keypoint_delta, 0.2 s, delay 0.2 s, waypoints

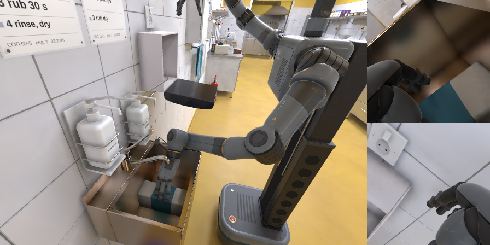R 28 -48 1046, 0 100 0, -97 0 24, 96, tips 17 -13 122, 29 106 123, 6 107 125, -18 107 121. L -63 612 470, -3 100 -4, 25 5 97, 96, tips 17 13 122, 29 -106 123, 6 -107 125, -18 -107 121. Camera 741, 2 52 86, 100 -4 0

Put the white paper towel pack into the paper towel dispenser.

R500500499 L496520482502492517502509517
